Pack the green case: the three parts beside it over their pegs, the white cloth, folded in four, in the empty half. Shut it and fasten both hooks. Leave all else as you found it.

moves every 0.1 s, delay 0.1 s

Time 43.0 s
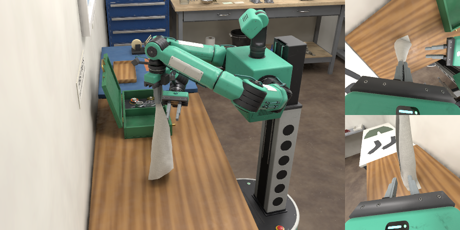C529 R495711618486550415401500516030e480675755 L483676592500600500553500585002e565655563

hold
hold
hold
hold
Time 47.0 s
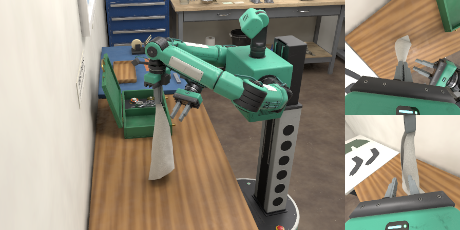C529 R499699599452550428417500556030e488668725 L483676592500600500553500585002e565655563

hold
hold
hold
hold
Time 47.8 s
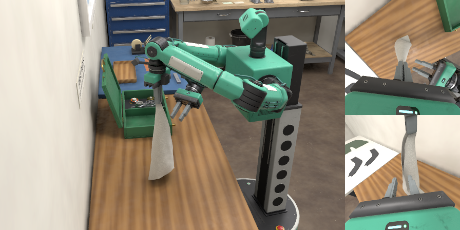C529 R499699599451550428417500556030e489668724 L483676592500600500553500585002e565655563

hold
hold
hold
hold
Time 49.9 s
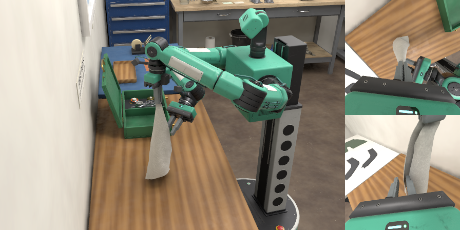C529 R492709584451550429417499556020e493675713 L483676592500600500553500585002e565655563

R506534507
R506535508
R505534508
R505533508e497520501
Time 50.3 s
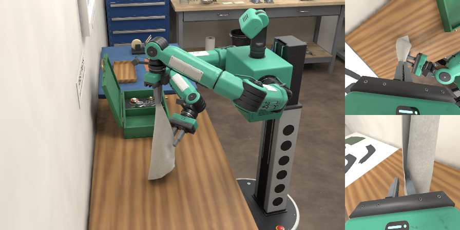C529 R494724587451550428417500556020e491683714 L483676592500600500553500585002e565655563

R504533508e498517501
R504533508
R503528507
R502521506
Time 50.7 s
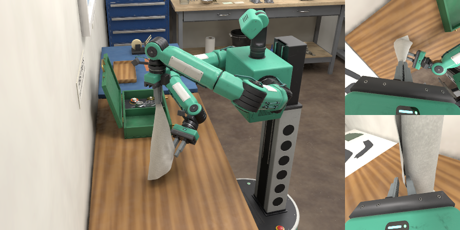C529 R495740590451550428417500556020e489693715 L483676592500600500553500585002e565655563

R502512504
hold
hold
hold
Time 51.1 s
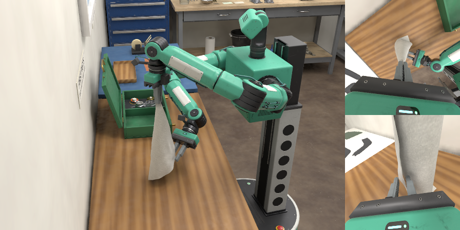C529 R496743591451550428417500556020e489696715 L483676592500600500553500585002e565655563

hold
hold
R500498501
hold
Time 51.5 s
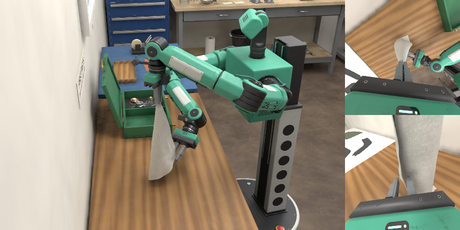C529 R495743590451550428417500556020e489696715 L483676592500600500553500585002e565655563

hold
hold
hold
hold
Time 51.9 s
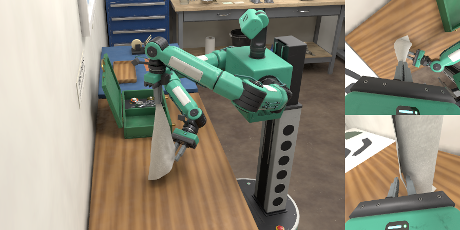C529 R495743590451550428417500556020e489696715 L483676592500600500553500585002e565655563

hold
hold
hold
hold
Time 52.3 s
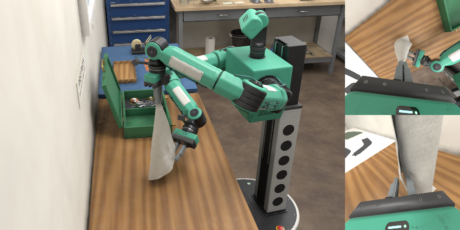C529 R495743590451550428417500556020e489696715 L483676592500600500553500585002e565655563

hold
hold
hold
hold
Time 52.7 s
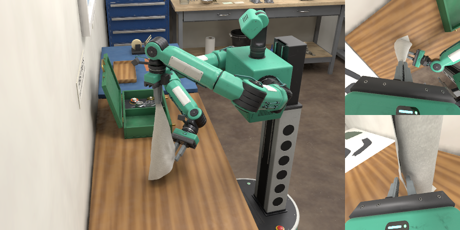C529 R495743590451550428417500556020e489696715 L483676592500600500553500585002e565655563

hold
R503501505
R505502508500500500493
R505501507
R502500503500500500495
hold
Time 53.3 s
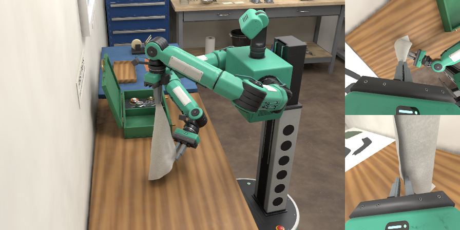C529 R497744593451550428417500556006e489696716 L483676592500600500553500585002e565655563

R501499501500500500497
hold
hold
hold
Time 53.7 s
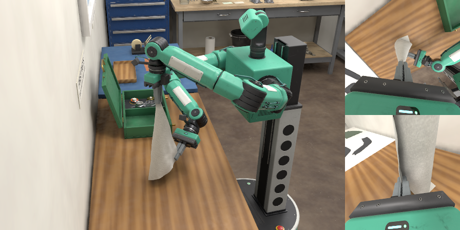C529 R497744592451550428417500556002e489696716 L483676592500600500553500585002e565655563

R500499501499500500497
hold
hold
R498493509502498500500 L499496498500494499500e499493503
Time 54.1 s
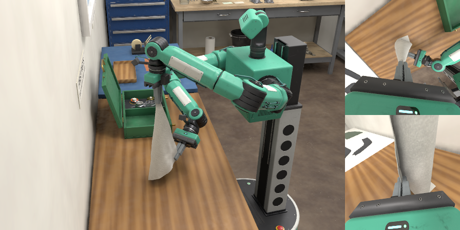C529 R496744592451550428417500556002e489697716 L483676592500600500553500585002e565655563

R494487517504496499500 L497493494500486499500e500485507
R489480526507494498500 L494490491501478498500e501479511
R486476532509492498500 L493488488501473498500e499478514
R484472535509490498500 L492487486501470498500e497481515
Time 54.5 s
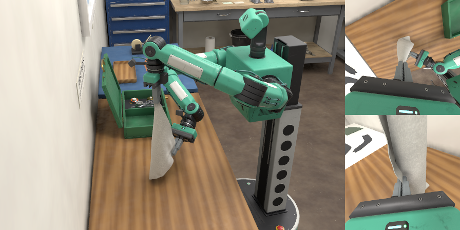C529 R493738600457556429414497550002e484686727 L481673588502600502531498595002e565647567

R483471536510490497500 L492490485501468498500e493488513
R483470535510490497500 L492493486501467497500
R482470533510490497500 L493496487501468497500
R482470532510490497500 L493499489501468498500
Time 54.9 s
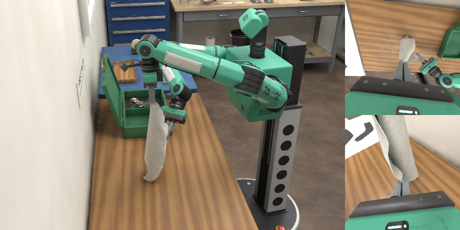C529 R485726615469567432407494537002e482670743 L477670582505600505484495599002e563644571

R482469531510490498500 L493502490501468498500
R483469530510490498500 L493505492501468497500
R482470529510490497500 L493508494501468497500
R481470527510490497500 L493511495501468497500
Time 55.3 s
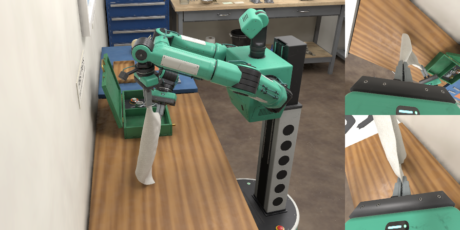C529 R478715626479576438403493524002e483664753 L474671578505599509445495583002e561644572

R481471525510490498500 L494514496502468498500e495503501
R482471523509490498500 L494517498502467498500
R483471521509490498500 L495518500501467498500
R482471519510490498500 L494520502501468497500e495511496
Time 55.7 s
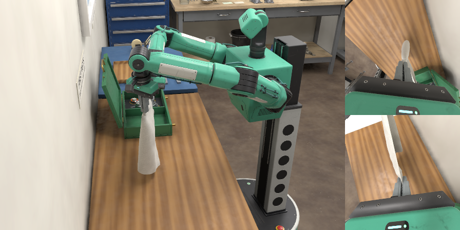C529 R468701637492585448400495507002e483662758 L470678575503599514410496543002e560646571

R482472518510490498500 L494522503501468497500
R482473516509491498500 L494524504502469498500
R483475514508492498500 L495523506501471498500
R488480511507494499500 L496517504500477498500
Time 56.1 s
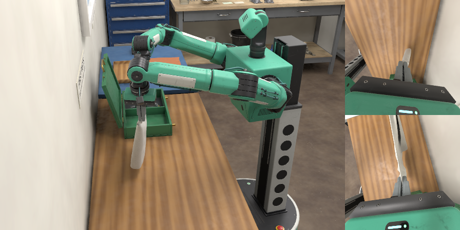C529 R460689644501592460400498492002e485658753 L467688577499598517400499498002e560650569

R491486510505496499500 L498511502500485499500
R495492507 L500505501500492500500
L501502499
R500498504500500501500
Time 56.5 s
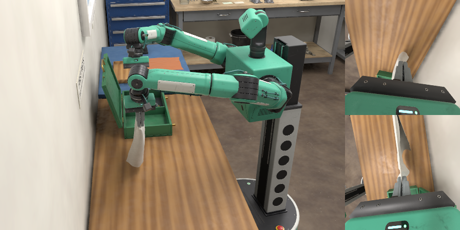C529 R457685646505594466401500487002e486657749 L466693578497598519402501479002e561651568

hold
hold
hold
hold
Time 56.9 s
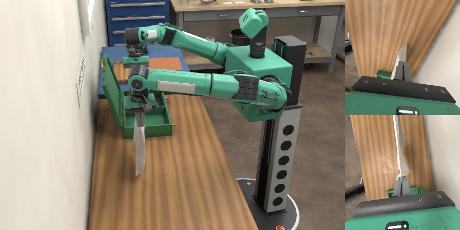C529 R457685646505594466401500486002e486657749 L466693578497598519402501478002e560651568

hold
hold
hold
hold
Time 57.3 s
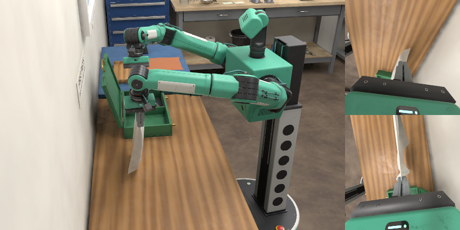C529 R457685646505594466401500486002e486657749 L466693578497598519402501478002e560651568

hold
hold
hold
hold
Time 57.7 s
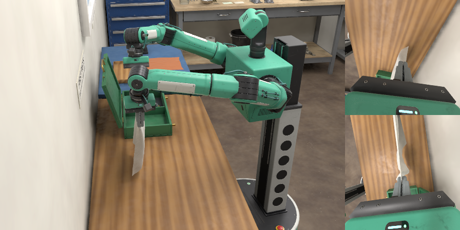C529 R457685646505594466401500486002e486657749 L466693578497598519402501478002e560651568

hold
hold
hold
hold
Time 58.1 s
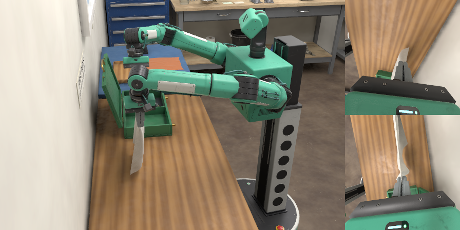C529 R457685646505594466401500486002e486657749 L466693578497598519402501478002e560651568

hold
hold
hold
hold
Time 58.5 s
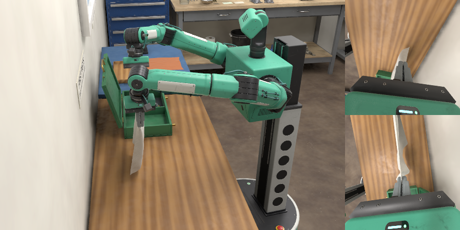C529 R457685646505594466401500486002e486657749 L466693578497598519402501478002e560651568

hold
hold
hold
hold
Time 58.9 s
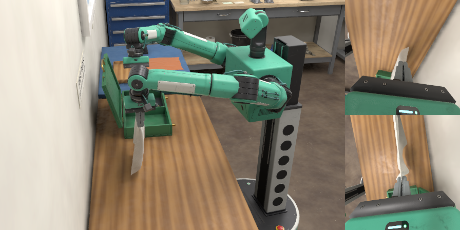C529 R457685646505594466401500486002e486657749 L466693578497598519402501478002e560651568

hold
hold
R500509503 L508508500
R501521502 L516518502
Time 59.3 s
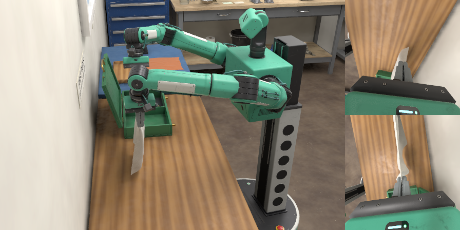C529 R457685646505594466401500486002e486657749 L466693578497598519402501478002e560651568

R507531502 L525525503
R514535502e494513510 L533528505
R524534504e495510513 L539526506
R532530506 L541521506e529517478
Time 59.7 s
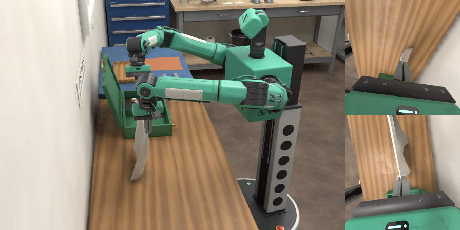C529 R461699645504594466401500486002e483662754 L477705580497598518403501478002e574655559

R538527508 L541517505
R540525508 L539516505
R540525507 L537517505
R540525507 L536519504
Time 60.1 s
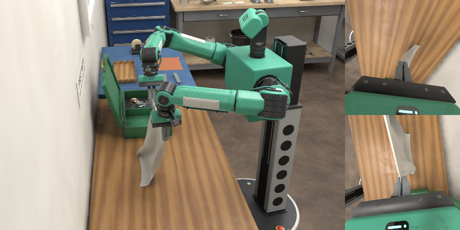C529 R474709647504594466401499486002e483663759 L491712582496598517403501477002e584660553

R540527507 L534522504
R539528507 L533523504500501499500
R539528507 L532524505e523524489
R539528507 L532524504
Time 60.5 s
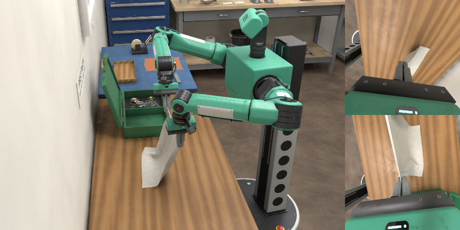C529 R492722650504594466401499487002e482666762 L507723584497598518403501478002e599670546

R538529506e499504496 L532525504
R538530506e499504493 L531526504
R536532506 L530529504
R533534506 L528532504e520524496
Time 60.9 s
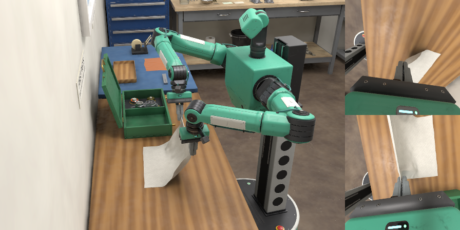C529 R508734652504594466401499487002e481667759 L520734586497598518402501478002e610679544

R531536506 L526534504e519524497
R530534506 L524532504
R526528505 L520526503
R519520504 L515519503
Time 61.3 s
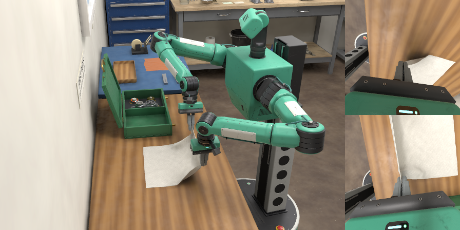C529 R520749654504594466401499487002e480672754 L530749587498598518402502478002e618688543

R511511503 L509510502
hold
hold
hold
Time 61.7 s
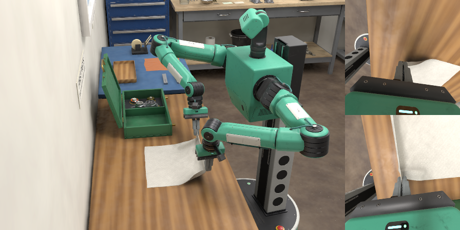C529 R523753654504594466401500487002e480674752 L533753587498598518402502478002e620689543

hold
R493496501 L491495500
R484492500 L479492499
R473489499 L467489497
R466489498e500498511 L460489496
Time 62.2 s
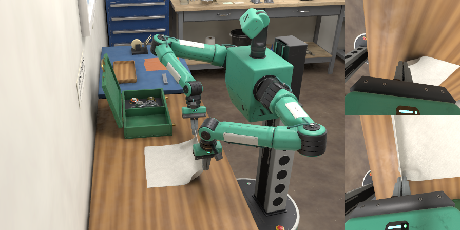C529 R519751654504594466401500487002e480674756 L527751587498598518402502478002e612685543

R459492497 L455492496
R456497497 L454497496e455483507
R455504498 L454504497e455486509
R455509498 L456509497e457491510
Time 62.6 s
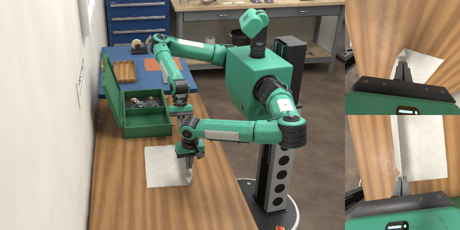C529 R501749652504594466401500487002e479676760 L507749585498598518402502479002e593679545

R458516497 L460517497
R460522497 L464523497
R463526498 L468526497
R466525498 L470524497
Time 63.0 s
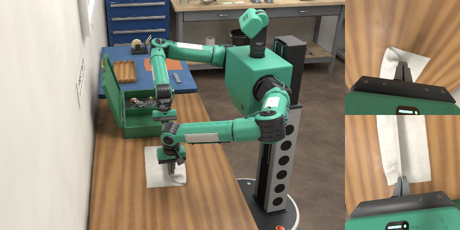C529 R482757650505594466401500487002e478684760 L490757583498598518402502479002e577680549

R471520499 L474520498
R476515499 L478516498
R481512499 L482512498
R485509499 L485509499
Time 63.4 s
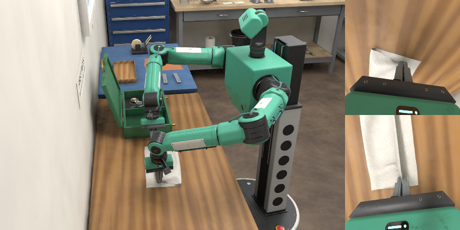C529 R471764649504594466401500487002e477690758 L480765582498598518402502479002e568682552

R492505501500500500500 L491505499
R497501501
R500500501 L501502500
hold
